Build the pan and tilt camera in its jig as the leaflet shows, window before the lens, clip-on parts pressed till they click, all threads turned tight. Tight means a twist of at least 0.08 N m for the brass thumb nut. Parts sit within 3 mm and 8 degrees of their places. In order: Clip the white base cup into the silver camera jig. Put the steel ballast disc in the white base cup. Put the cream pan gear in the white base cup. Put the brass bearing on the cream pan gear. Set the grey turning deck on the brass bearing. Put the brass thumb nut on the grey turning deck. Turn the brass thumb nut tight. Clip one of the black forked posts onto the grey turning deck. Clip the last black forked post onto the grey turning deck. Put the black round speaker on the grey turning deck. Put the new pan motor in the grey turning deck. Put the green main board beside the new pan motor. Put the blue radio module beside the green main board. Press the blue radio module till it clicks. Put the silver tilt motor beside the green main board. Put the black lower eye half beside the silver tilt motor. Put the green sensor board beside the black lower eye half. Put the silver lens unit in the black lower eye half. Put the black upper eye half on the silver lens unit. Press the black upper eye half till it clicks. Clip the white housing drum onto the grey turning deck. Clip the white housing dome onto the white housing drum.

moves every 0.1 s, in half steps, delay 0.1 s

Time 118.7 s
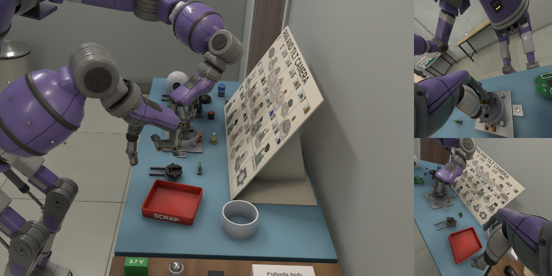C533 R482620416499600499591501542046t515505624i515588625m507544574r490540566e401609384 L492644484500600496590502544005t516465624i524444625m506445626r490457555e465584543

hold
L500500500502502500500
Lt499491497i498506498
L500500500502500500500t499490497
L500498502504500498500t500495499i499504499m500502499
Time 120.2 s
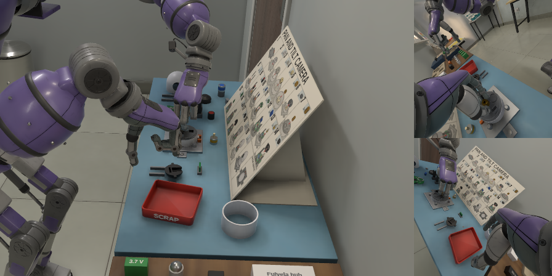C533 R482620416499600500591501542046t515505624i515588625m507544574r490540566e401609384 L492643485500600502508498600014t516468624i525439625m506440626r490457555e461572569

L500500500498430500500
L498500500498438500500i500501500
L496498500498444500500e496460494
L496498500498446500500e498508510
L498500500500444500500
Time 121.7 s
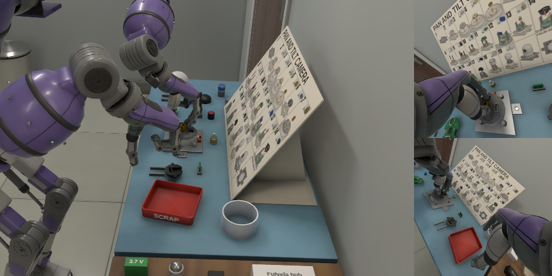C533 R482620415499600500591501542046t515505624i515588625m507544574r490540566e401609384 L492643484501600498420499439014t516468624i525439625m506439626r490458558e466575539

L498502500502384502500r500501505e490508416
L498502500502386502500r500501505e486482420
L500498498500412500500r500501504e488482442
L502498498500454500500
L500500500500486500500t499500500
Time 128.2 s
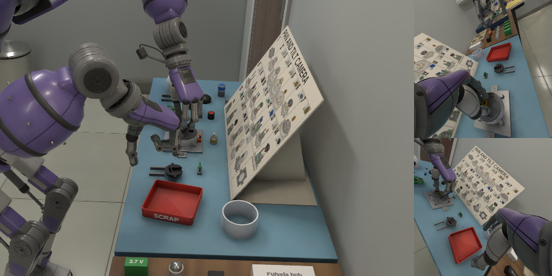C533 R482620415499600500591501542046t515505624i515588625m507544574r490540566e401609384 L491643485498600501441498581015t515468625i524438626m506438625r490460566e459547558

L500500500500434500500
L500500498500404498500e518568506
L502498498498388498500
L502500496500384498500e520532432
L500500496500386500500
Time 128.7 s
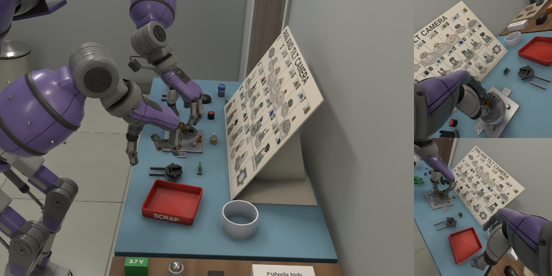C533 R482620416499600500591501542046t515505624i515588625m507544574r490540566e401609384 L492643485498600499403498524015t515468625i524438626m506439625r490460566e462558560

L498500496502386500500e512520404
L498500498502386500500
L498502498502384500500e502528410
L498504498502386502500
L498502498502388502500e492526424
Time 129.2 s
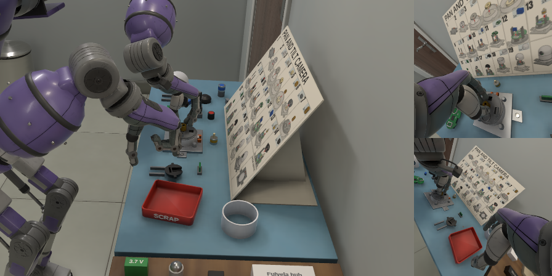C533 R482620415499600500591501542046t515505624i515588625m507544574r490540566e401609384 L492643484500600497429498430015t515468625i524438626m506439625r490460566e465564538

L500500498500386500500
L500500498500394500500
L498504500502438502500e492520468
L500500500502478500500
hold
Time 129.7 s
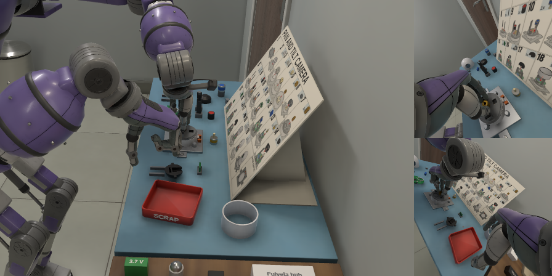C533 R482620415499600500591501542046t515505624i515588625m507544574r490540566e401609384 L492643484501600499500499400015t515468625i524438626m506439625r490460566e463572523

hold
L500504500500500502500t500497500i500503500m500503500
L500508498502502502500t500494500i500505500m500505500
L500508498502516502500i500506500m500505500
L500504498500536500500t500500499i500506500m500500499
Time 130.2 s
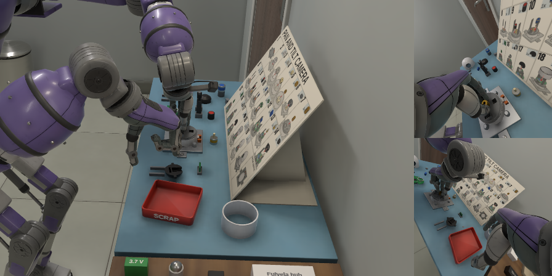C533 R482620416499600500591501542046t515505624i515588625m507544574r490540566e401609384 L492644484500600500499500400009t515465625i524441626m506441626r490460566e463572522

L500502500500566500500t500495498i499503498m500503498
L498502500500592500500t501489496i498505497m500506497r500500498
L498500500500608500500t502484495i498506497m500508497r500500497e508458556
L498500502500610500500r500500497e508470570
L498500502500610500500t501486496r500500497
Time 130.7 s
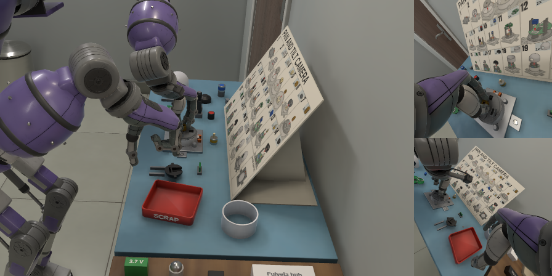C533 R482620415499600500591501542046t515505624i515588625m507544574r490540566e401609384 L492644484500600500433500425007t515464624i523442625m506442625r490460563e464566530

L500500502500610500500r500500497
L500500502500608500500i499507497r500500497
L500500502500608502500e492486594
L500500502500608502500r500499497e484484590
L500500502500608500500e482482578
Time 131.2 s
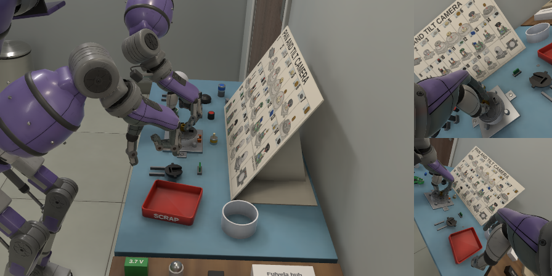C533 R482619415500600500591500542046t515505624i515588625m507544574r490540566e401609384 L491644484500600501403499523006t515463624i524443625m506442625r490460559e463560557

L500502504500610500500
L500502502500604502500t501487495i498507498r500499499e484458526
L502502502498578502500
L502500500498550502500
L500500502500534502500t502488496m499509496r500499499e496460466
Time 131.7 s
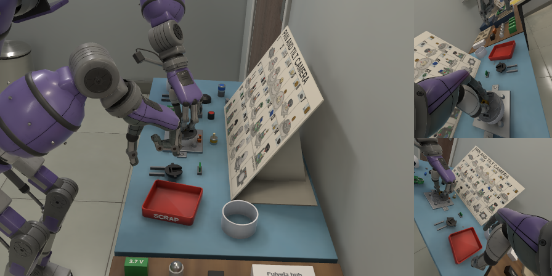C533 R482620415499600500591501542046t515505624i515588625m507544574r490540566e401609384 L491644484500600501444500583006t514463624i524442625m506441626r490458557e460554563

L502500502500530500500e498476476
L504500500500530500500t502489497i499506498
L504500500500530500500t502488496i499507498
L502500500500532500500t501491497i499505498m500504498
Re500502500 L502500500500546500500e504600546
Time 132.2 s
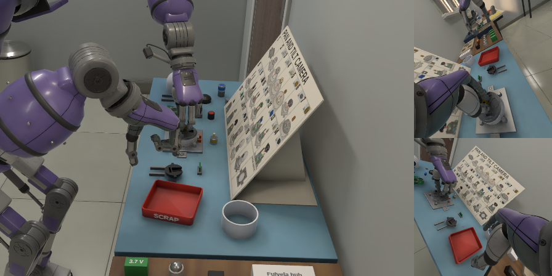C533 R482620416499600500591501542046t515505624i515588625m507544574r490540566e401609384 L492644484500600500471500596006t515464624i524443625m506442625r490457556e460557565

L502500500500564500500e504622534
L502500502500578500500t500488496m500504498e504616506
L504500502500592500500t500487496i499506498m500505498
L502500500500604500500t500487496i499507498m500507498
L502500498500608500500i498508497m500507497
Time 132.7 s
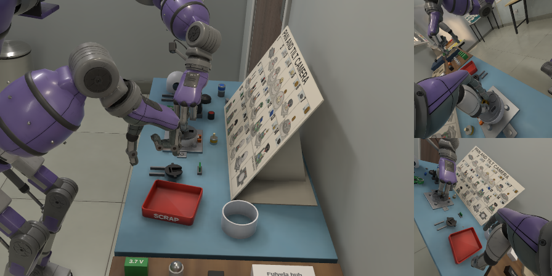C533 R482620415499600500591501542046t515505624i515588625m507544574r490540566e401609384 L492644485500600501542500591006t515463624i524442625m506442625r490457556e463581563

L502500498500606500500e518512388
L500500498500582500500
L500498498502556498500
L500500498502542498500
L500500498502536498500
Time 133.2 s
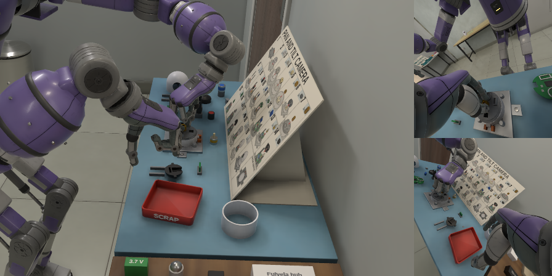C533 R482620416499600500591501542046t515505624i515588625m507544574r490540566e401609384 L492644484499600499587501549006t515464624i523443625m506442625r490457556e465584545

L502500498502536498500
L500498498502536498500
L500498498502522498500
hold
hold
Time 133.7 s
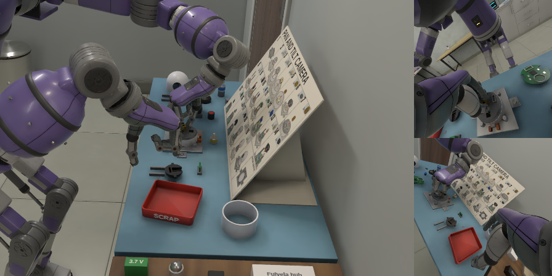C533 R482620416499600500591501542046t515505624i515588625m507544574r490540566e401609384 L492644484499600499597501525006t515464624i523443625m506443625r490457556e465584534

L502494498504500496500t501489496i499505498m500505498
L502490498504492496500t500496499i500502500m500502500
L502492500504456496500t500501500i500499500m500500499e504486552
L502494500502414498500t500501500m500499500e502488602
L500498504500390498500t500502500i499499499m500498500
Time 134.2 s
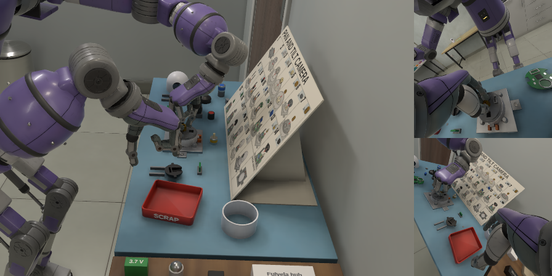C533 R482620415499600500591501542046t515505624i515588625m507544574r490540566e401609384 L492643484501600502590498543008t515465625i524441625m506442625r490457556e465583538

L500498502498386498500t500503500i500498500m500497500e488488626
L500500502498386500500
L500500502498388500500i500499500e480466590
L498500500498402500500e482446564
L498498500498420498500m500501500
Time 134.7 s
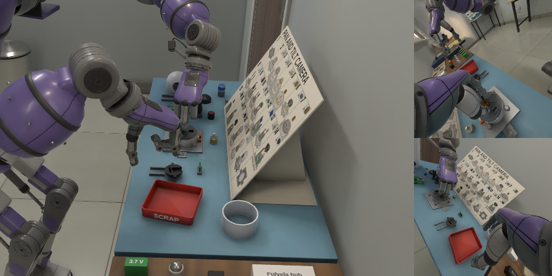C533 R482620416499600500591501542046t515505624i515588625m507544574r490540566e401609384 L492643485500600503513497599014t515468625i524438625m506439625r490457556e462578566

L500500500498428500500t500501500
L498500500498432500500i500501500m501500500r500502505
Re500500500 L496500500498438500500i500500501m500499500r500501505e496460498
Re500500500 L496500500500440500500i500500501m500499500r500501505e498500506
L498500498500434500500i500499500r500501505e500544512
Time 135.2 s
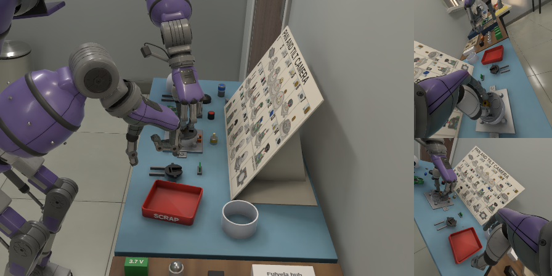C533 R482620415499600500591501542046t515505624i515588625m507544574r490540566e401609384 L491643485499600502454498589015t515469625i524439626m506439625r490459560e460564570

L502500498500416500500i500500499e504564502
L502500498498398500500
L502498498498386498500
L500500498500384498500r500500501e522522422
L500500496502386500500
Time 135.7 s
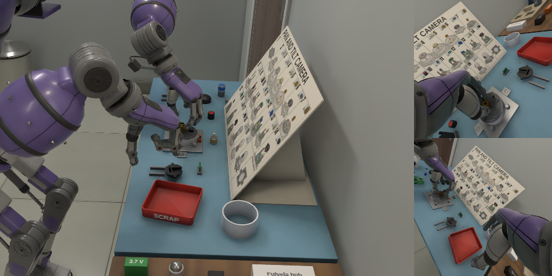C533 R482620416499600500591501542046t515505624i515588625m507544574r490540566e401609384 L492643484498600499403498526015t515469624i524439625m506438625r490460565e462576567

L500500496502384500500r500500501e518506394
L500502498502386500500
L500500498502384500500e504506398
L498502498502384502500e498500402
L500500500504386502500e494482406
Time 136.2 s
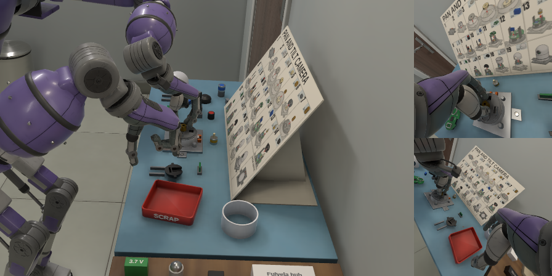C533 R482620416499600500591501542046t515505624i515588625m507544574r490540566e401609384 L492643484500600497427498432015t515469624i524438625m506438625r490460566e466579543

L498500500502386502500e490476412
L500498498502394500500e486478426
L500498498500432500500
L500500500500474500500
hold
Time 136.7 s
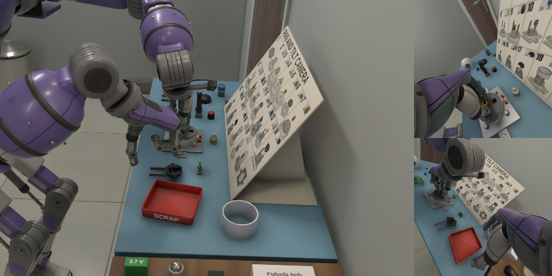C533 R482620415499600500591501542046t515505624i515588625m507544574r490540566e401609384 L492643483501600498501498400015t515469624i524438625m506438625r490460566e463576524

hold
L500504500502500500500t500497500i500501500m500502500
L502508500504502502500t500494500i500504500m500504500
L500506500504516502500m500504500
L500502498502536500500t500499500i500504500m500502500
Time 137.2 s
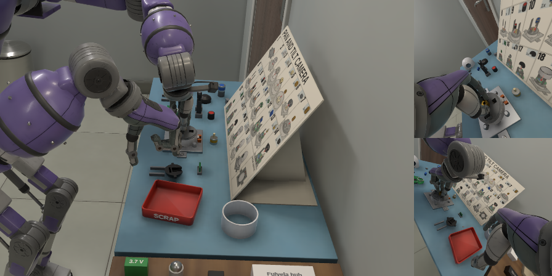C533 R482620415499600500591501542046t515505624i515588625m507544574r490540566e401609384 L492644484500600500497500400010t515465625i524441625m506441625r490460566e463576523

L500500500500566500500t501497499i500501500e508472530
L500502500500594500500t501491497i499503499m500503498r500500499
L498500502500608500500t501486495i499504498m500506497r500500497e510458562
L498498502500608500500t501485495i499505498m500506497
L500500502500608500500t500486495r500500497e502462576
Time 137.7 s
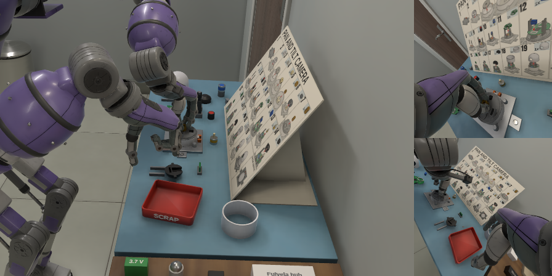C533 R482620415499600500591501542046t515505624i515588625m507544574r490540566e401610384 L492644484500600500433500425006t516463624i524442625m506442625r490460564e465570532

Re496494500 L500498504500610500500r500500497
L502498504500612500500e496470592
L502500504500610502500r500500497
L502498504500608502500e484478592
L502500504498608500500t499487496r500499497
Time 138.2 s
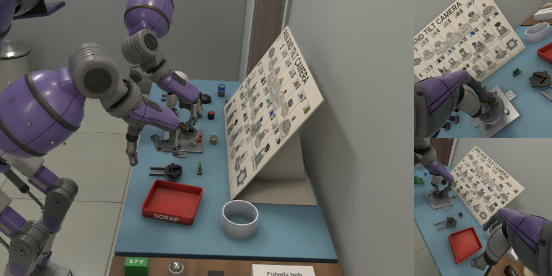C533 R482620415499600500591501542046t515505624i515588625m507544574r490540566e401609384 L491644484500600501401500515006t516463624i524442625m506442625r490460559e464562553

L502500504498606500500e480472560
L502500504500604502500
L504500502500578502500t498489496i499506498m500507497r500499499
L504500500498550500500
L502500500498532500500
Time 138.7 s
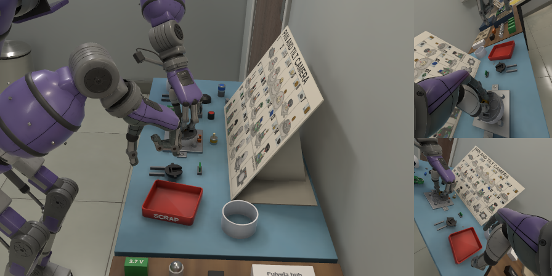C533 R482620415499600500591501542046t515505624i515588625m507544574r490540566e401609384 L491644485500600500447500585006t515462624i524442625m506441625r490458557e460552563

L504498500500528500500m500508497r500499499e498470470
L506498500500528500500
L504500498500530500500t499493498i499503499m500506498
L502500500500530500500t499490497
Re500500500 L502500500500542500500t499488496i499503499e504598550
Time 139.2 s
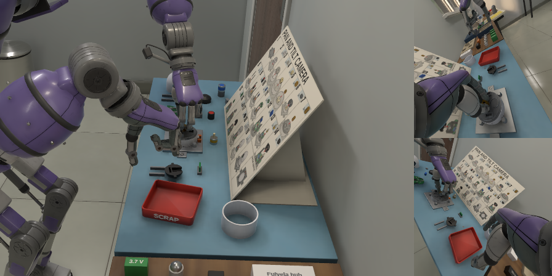C533 R482620416499600500591501542046t515505624i515588625m507544574r490540566e401609384 L492644484500600500470500595007t515464624i524443625m506442625r490457556e460557565

L504500500500562500500t499486495i499504498m499506497e504620538
L504498502500576500500t499487495e504622512
L504500502500588500500t499487495m500506497
L506500500500600500500
L504500498500610502500i499506498
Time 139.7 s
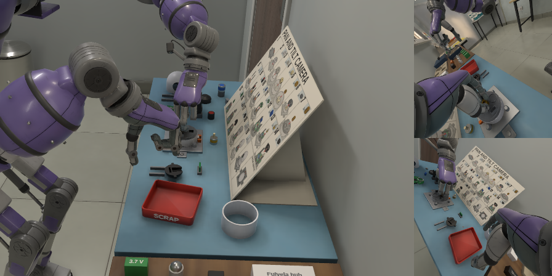C533 R482620416499600500591501542046t515505624i515588625m507544574r490540566e401609384 L492644485500600500529499596006t515462624i524442625m506441625r490457556e462578568

L504498498500610502500
L502498498500588500500e512504400
L500498498500558500500
L500498498502544498500
L500498498502538500500
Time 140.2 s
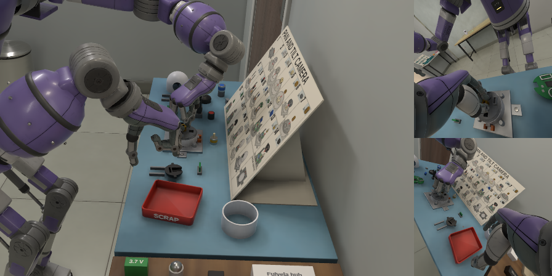C533 R482620416499600500591501542046t515505624i515588625m507544574r490540566e401609384 L492644484499600499586501550006t515463624i524442624m506441625r490457556e465584545

L500498498502538500500
L500498498502536500500e496490452
L500498498502524498500
Lt498488496i499504499
hold
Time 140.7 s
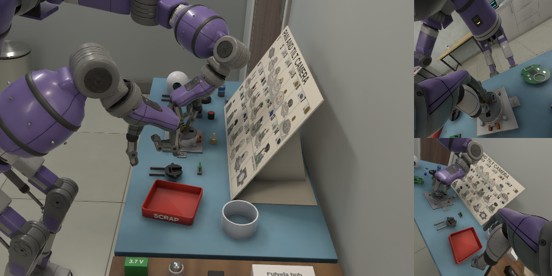C533 R482620416499600500591501542046t515505624i515588625m507544574r490540566e401609384 L492644484499600499597501525006t515463624i524442624m506441625r490457556e465583534

hold
L500494500504500498500t498489496
L500490500504494498500t499495499i499502500m500503499
L500490500504456500500t500501500i500499500m500499500
L500492502502414500500e504492600
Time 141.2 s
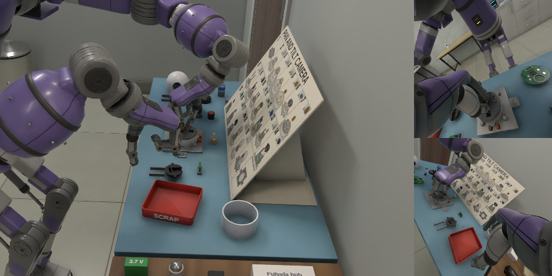C533 R482620415499600500591501542046t515505624i515588625m507544574r490540566e401609384 L492644484500600501596500528007t515464624i524442625m507441625r490457556e465582534

L500498504500390500500t501502500i500499499m500498500e498490628
L500500504500384500500i500498500m500498500
L498502502498384500500m500498500e480478618
L498500500498386500500i500499500
L496500502498404500500m500501500e482442562
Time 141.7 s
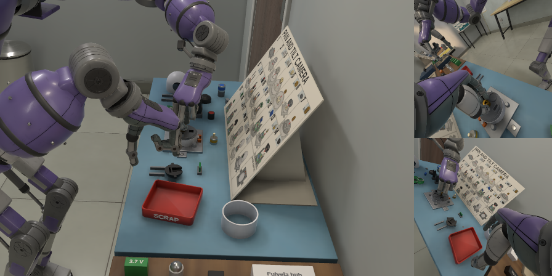C533 R482620416499600500591501542046t515505624i515588625m507544574r490540566e401609384 L492643485499600502521498598012t515465624i524439625m506438625r490457556e462577566

L498500500498422500500t500502500m500501500r500501502
L500500500498430500500m500500501r500501505
L498500500498438500500m500499500r500503506
L496500502500442500500t500501500i499499501r500502506
L496500500500448500500r500501505e498472492
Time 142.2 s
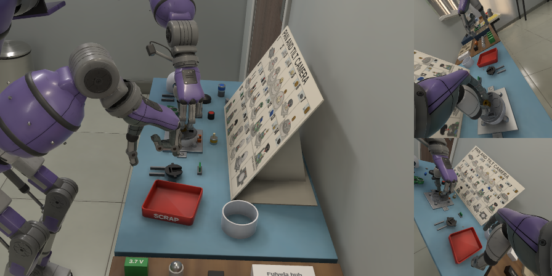C533 R482620416499600500591501542046t515505624i515588625m507544574r490540566e401609384 L492643485499600500466499594013t515467624i524439625m506439625r490460561e460563569

L498500498500448500500e500520512
Re500502500 L500502500500440500500r500500502e502554520
L502500500500418500500e506562506
L502498498498396498500
L502498496498386498500e520532444
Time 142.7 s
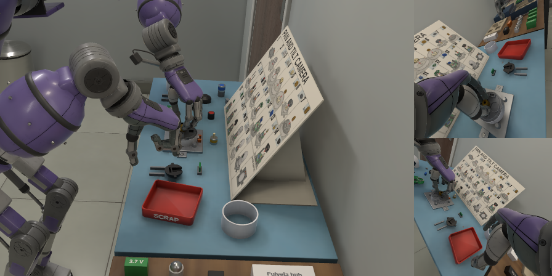C533 R482620416499600500591501542046t515505624i515588625m507544574r490540566e401609384 L491643485498600500414499551015t515468624i523438626m507438625r490460566e461570569

L500500496500384498500
L500500496502384500500e522518400
L500500498502384500500e516508394
L500500498502386500500
L500498498502388500500e500522406
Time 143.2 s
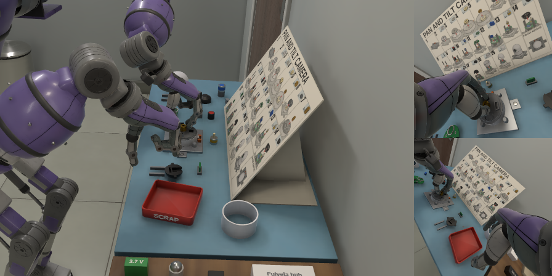C533 R482620415499600500591501542046t515505624i515588625m507544574r490540566e401610384 L492643484500600498412499453015t515468624i523438626m507438625r490460566e466574546

L498504498502384502500e496528406
L498502498502384502500e490500412
L498504498502386502500e488490412
L502496498502400500500e486480428
L500500500502440500500
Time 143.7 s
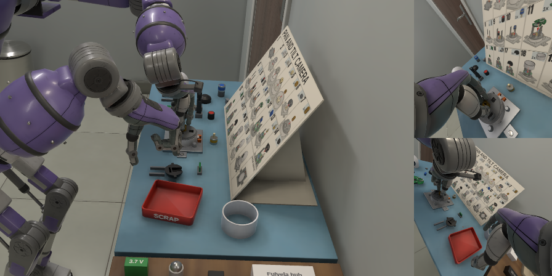C533 R482620415499600500591501542046t515505624i515588625m507544574r490540566e401609384 L492643484501600499483499402015t515468624i523438626m507438625r490460566e464576528

L500496500500478500500
hold
hold
L502506500t500497500i500505500m500503500
L502512500502504502500t500496500i500506500m500504500
